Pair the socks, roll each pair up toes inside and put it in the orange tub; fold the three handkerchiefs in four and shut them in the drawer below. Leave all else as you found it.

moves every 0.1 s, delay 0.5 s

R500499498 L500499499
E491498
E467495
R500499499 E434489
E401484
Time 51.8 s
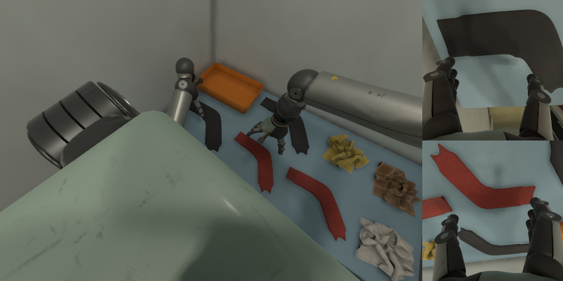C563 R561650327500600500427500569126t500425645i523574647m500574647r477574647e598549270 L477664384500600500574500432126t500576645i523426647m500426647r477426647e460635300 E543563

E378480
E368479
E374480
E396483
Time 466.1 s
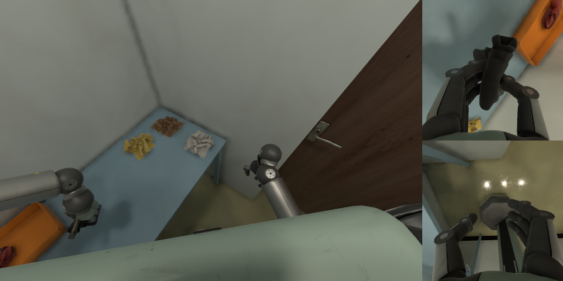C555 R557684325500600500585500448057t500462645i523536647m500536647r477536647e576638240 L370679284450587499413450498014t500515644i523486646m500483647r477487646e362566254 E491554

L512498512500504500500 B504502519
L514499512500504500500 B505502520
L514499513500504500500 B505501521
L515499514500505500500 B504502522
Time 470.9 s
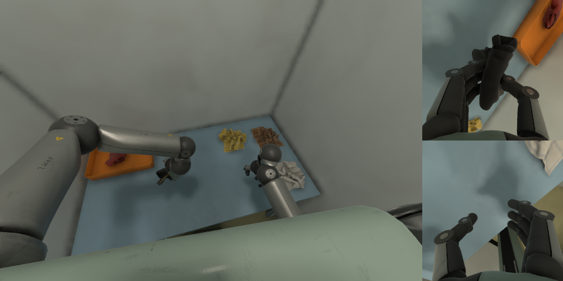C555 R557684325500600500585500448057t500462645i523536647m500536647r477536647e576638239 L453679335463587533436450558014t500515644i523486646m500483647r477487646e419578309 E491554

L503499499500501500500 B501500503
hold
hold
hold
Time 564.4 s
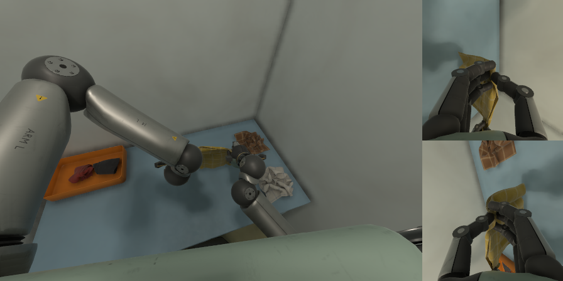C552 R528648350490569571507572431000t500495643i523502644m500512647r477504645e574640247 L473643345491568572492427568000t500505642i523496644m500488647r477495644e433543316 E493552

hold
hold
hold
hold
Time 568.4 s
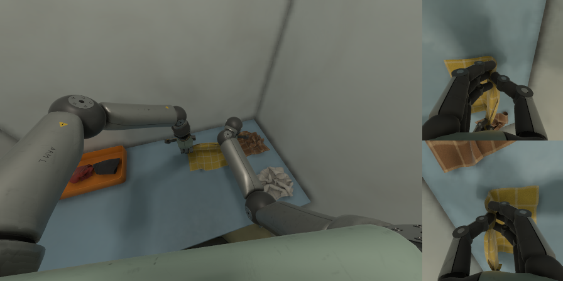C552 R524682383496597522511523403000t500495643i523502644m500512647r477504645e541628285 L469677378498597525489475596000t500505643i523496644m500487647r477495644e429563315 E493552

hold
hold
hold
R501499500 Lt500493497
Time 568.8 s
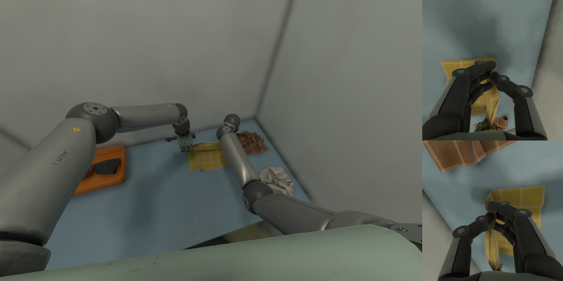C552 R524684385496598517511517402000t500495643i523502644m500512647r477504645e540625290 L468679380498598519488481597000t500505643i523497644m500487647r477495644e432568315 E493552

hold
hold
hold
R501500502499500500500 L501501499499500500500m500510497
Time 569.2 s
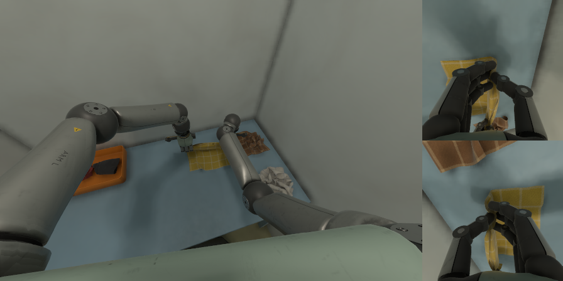C552 R524684385496598517511517402000t500495643i523502644m500512647r477504645e540625290 L468679381498598519488481597000t500505643i523497644m500487647r477495645e433568315 E493552

R501502505497499500500 L501504500497500500500i500501500
R501503508496499499500 L501507500495499500500
R501503508495499499500 L502508500495499500500
R501503504495499499500 L502508499495499500500
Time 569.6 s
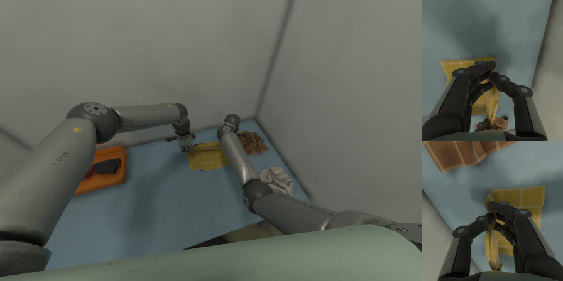C552 R524684386496598517511517402000t500495643i523502644m500512647r477504645e540624291 L468679381498598519488481597000t500505643i523497644m500487647r477495645e433568315 E493552

R501502500496499500500 L502506496495499500500r500502499
R503502497497499500500 L503504493496499500500
R503502495497499499500 L503503490498499500500
R503502494497499499500 L503503487498499499500
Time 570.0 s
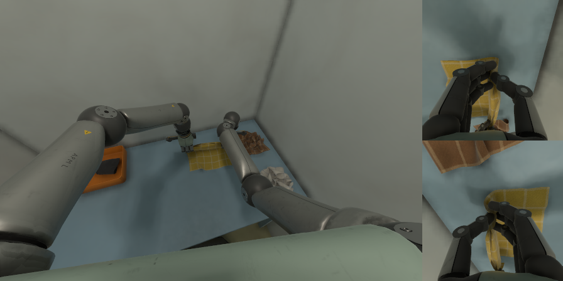C552 R524686388497599513512513402000t500495643i523502644m500512647r477504645e539621295 L469681381498599515487485598000t500505643i523497644m500487648r477496645e437570315 E493552

R502501494498499500500 L503503486497499499500m500510496
R502501493498499500500 L503503486497499500500
R503502492498499500500 L503503487498499500500
R503502492498499500500 L503503487498499499500
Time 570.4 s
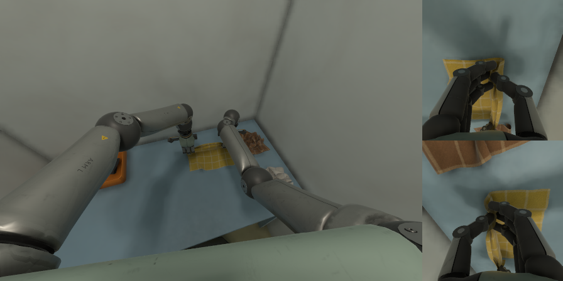C552 R525688389497600506514506401000t500495643i523502644m500512648r477504645e538617299 L470685379498600507486492599000t500505643i523498644m500487648r477496644e445574314 E493552

R502502492498499500500 L503503486498499499500
R502502493498499499500 L502504489498499500500
R502503494498499499500 L501506492498499500500
R502506498498500500500 L500508496498500500500
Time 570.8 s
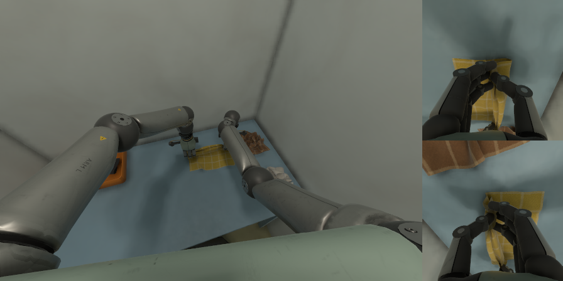C552 R526689386498600502516502401000t500495643i523502644m500512648r477504645e539617300 L472687374499600504484496599000t500505643i523498644m500487648r477496644e444575314 E493552

R501508502498500500500 L499509500498500500500
R499507504 L499508502
R499505504 L499506502
R499503502 L499503502
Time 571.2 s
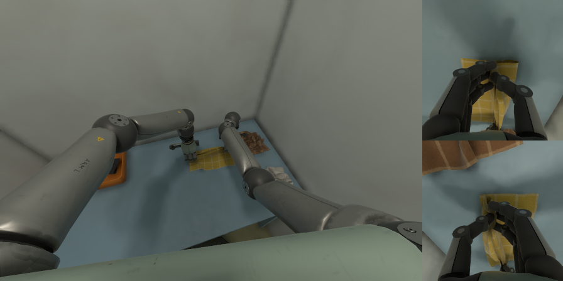C552 R527690384498600499517499402000t500495643i523502644m500512648r477504645e540618299 L473688370500600501483499598000t500505643i523498644m500487648r477496644e442576314 E493552

R499501501 L499502501
hold
R500499499
L499498498
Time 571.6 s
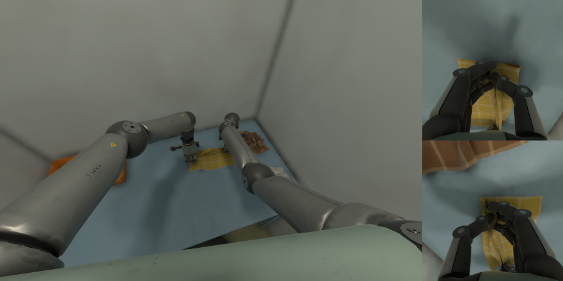C552 R527694385499600496518497402000t500495643i523502644m500513648r477504645e539615302 L473693370500600498482502598000t500505643i523498644m500487648r477496644e448580313 E493552

hold
hold
hold
L499498497
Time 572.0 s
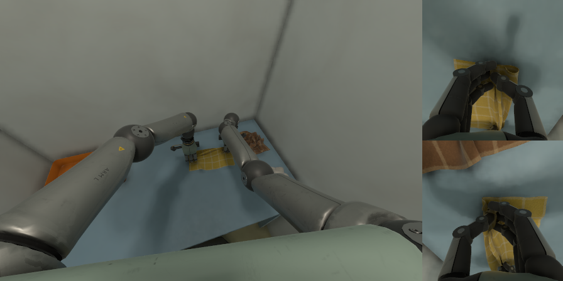C552 R526695386499600496518497402000t500495643i523502644m500513648r477504645e538614304 L473694372500600498483502598000t500505643i523498644m500487648r477496644e452583312 E493552

R501498498 L498498496
hold
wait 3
R501499498
R500500498 L499500497
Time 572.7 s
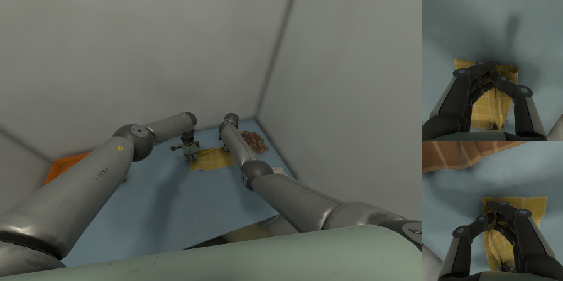C552 R526695386499600496518497402000t500495643i523502644m500513648r477504645e538614303 L473694372500600498483502598000t500505643i523498644m500487648r477496644e451582312 E493552

hold
L499500497
R501500498
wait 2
R500499499
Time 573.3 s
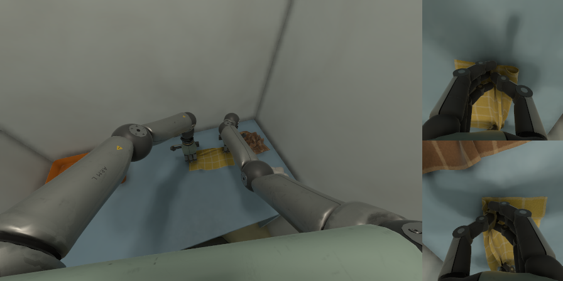C552 R526695386499600496518497402000t500495643i523502644m500513648r477504645e538614303 L472694372500600498482501598000t500505643i523498644m500487648r477496644e451582312 E493552

R500498499t500504498i500502500m500492497r500499500 Lt500496498i500498501m500508497r500499501
R500496499t500498500i500506501m500495498r500503501 L499498498t500502501i500495502m500505498r500496502
Rt500494502i500508502m500498499r500506502 Lt500506502i500493502m500503499r500494502
R501498498t500493502i500507502m500498499 L500497497t500507502i500494502r500494502
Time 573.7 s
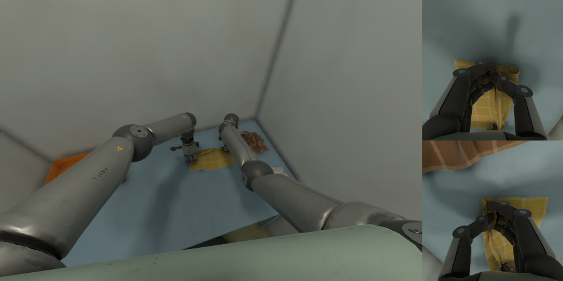C552 R526696386499600496518497402000t500495643i523502644m500513648r477504645e538614303 L472694372500600498483502598000t500505643i523498644m500487648r477497644e451582312 E493552

Rt500494501r500504501 Lt500507502i500496501
R500498498i500503501
R500499497t500496500i500504500m500502500r500503500 L500499496t500503500i500497500m500498499r500497500
R500500496t500498500i500502500m500501500r500502500 L500500495t500501500i500498500m500499500r500498500
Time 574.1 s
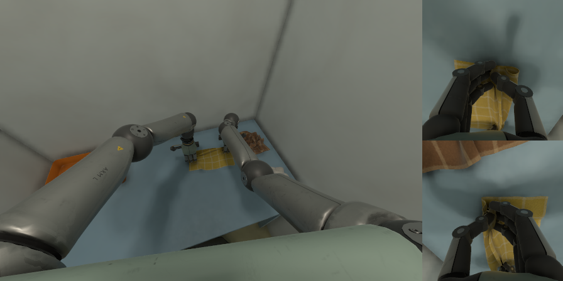C552 R526695386499600497518497402001t500494643i523505645m500512647r477506645e538614303 L472694372500600498482502598000t500506643i523495645m500488648r477495645e451582312 E493552

R501500495t500496500i500504500m500504500r500505500 L500500495t500503500i500496500m500496500r500496500
R501499495t500498500i500502500m500502500r500502500 Lt500501500i500498500m500498500r500499500
R501500496t500494500i500505500m500505500r500505500 L500499496t500504500i500495500m500495500r500496500
R501500496t500497500i500502500m500502500r500502500 L500500495t500501500i500499500m500499500r500499500
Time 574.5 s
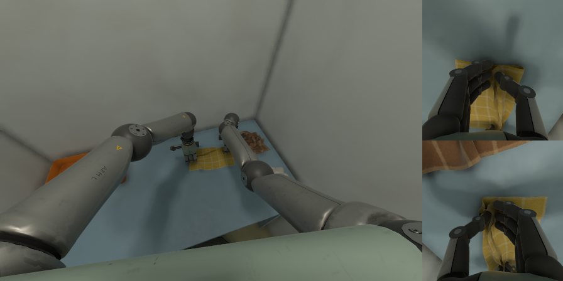C552 R527695386499600497518497402005t500488645i523510646m500511647r477510647e538614303 L472694372500600498482501598005t500512645i523490647m500490647r477490647e451582312 E493552

R500500496t500493500i500504500m500505500r500505500 L499500495t500504500i500496500m500496500r500496500
R500500496t500495500i500502500m500502500r500502500 L499500495t500501500i500499500m500499500r500499500
R500499496t500492500i500505500m500505500r500505500 L500500496t500505500i500496500m500496500r500496500
R501499495t500494501i500502500m500502500r500502500 L500500496t500502500i500499500m500499500r500499500
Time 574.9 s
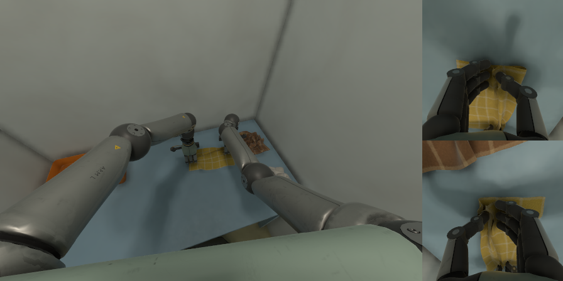C552 R527695384499600497518497402011t500485645i523514646m500514647r477514647e539615302 L473694371500600498482501598009t500514645i523487647m500487647r477487647e450582312 E493552

R501500495t500492500i500505500m500505500r500505500 L500500495t500506500i500496500m500496500r500496500
R501500496i500503500m500503500r500503500 L500500495t500503500i500499500m500499500r500499500
R501499496t500492500i500506500m500506500r500506500 L500500495t500507500i500496500m500496500r500496500
R501499496t500495500i500503500m500503500r500503500 L500499496t500504500i500499500m500499500r500498500
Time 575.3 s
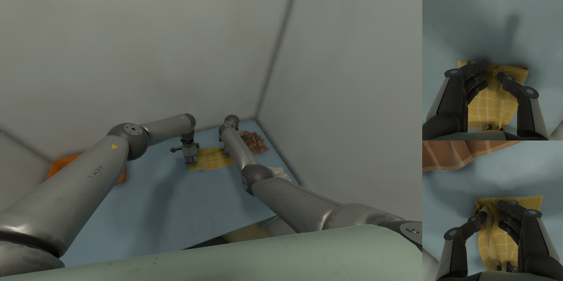C552 R527696383499600497518497402020t500480644i523517646m500517647r477517647e539616301 L473695370500600499482501598015t500517645i523484647m500484647r477485647e448582312 E493552

R501500496t500492500i500506500m500506500r500506500 L500500496t500507500i500495500m500495500r500495500
R501500496t500494500i500504500m500504500r500504500 L500500496t500505500i500498500m500498500r500498500
R501499496t500492500i500506500m500506500r500507500 L500499495t500508500i500495500m500495500r500495500
R500499496t500494501r500504500 L500499496t500506500i500498500m500498500r500498500
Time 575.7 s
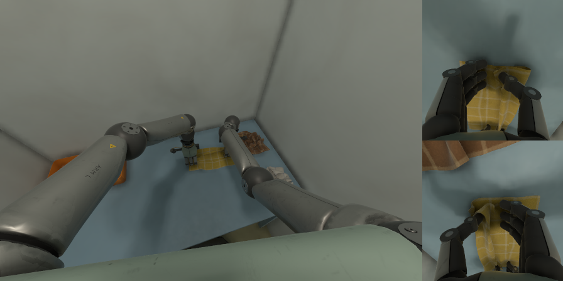C552 R527696382499600497518497402031t500473644i523522646m500522647r477522647e539617300 L473695369500600499482501598021t500521645i523481647m500482647r477482647e447581312 E493552

R500500496t500492501i500506500m500506500r500506500 L500500496t500508500i500495500m500495500r500495500
R501500496t500494501i500504500m500504500 L500500496i500497500m500497500r500497500
R501499496t500492500i500506500m500506500r500506500 L500499496t500508500i500494500m500494500r500494500
R500498496t500499500i500504500m500504500r500504500 L500499496t500506500i500497500m500496500r500496500
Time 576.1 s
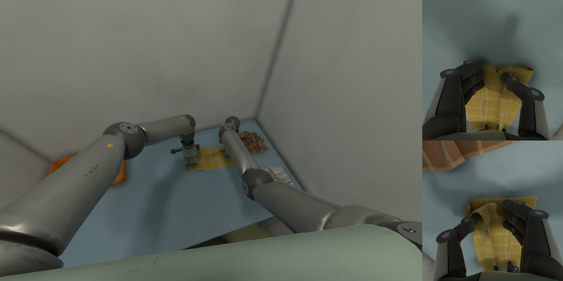C552 R527696381499600497518497402042t500467644i523527647m500527647r477526647e539619299 L473695368500600499482501598029t500525645i523478647m500478647r477478647e446581313 E493552

R500499496t500499500i500506500m500506500r500506500 L500500496t500508500i500494500m500494500r500494500
R501500496t500501500 L500499496i500496500r500496500
R501500496t500499500i500506500m500506500r500506500 L500499496t500508500i500494500m500493500r500494500
R501500497 Lt500507500i500495500
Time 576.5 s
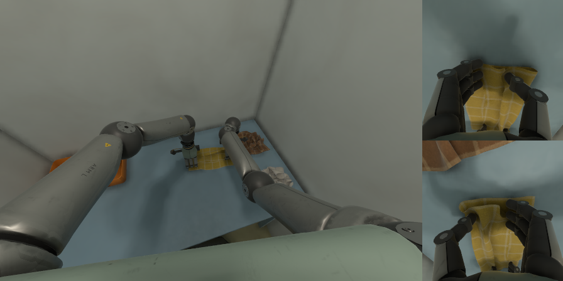C552 R528696380499600497518497402056t500460645i523533647m500533647r477533647e540620297 L473695367500600499482501598040t500532644i523474647m500474647r477474647e444581313 E493552

L500500497
R500500498t500499500 Lt500502501
Lt500498501i500502500m500502500r500502500
Rt500499500 Lt500492500i500505499m500504499r500504499
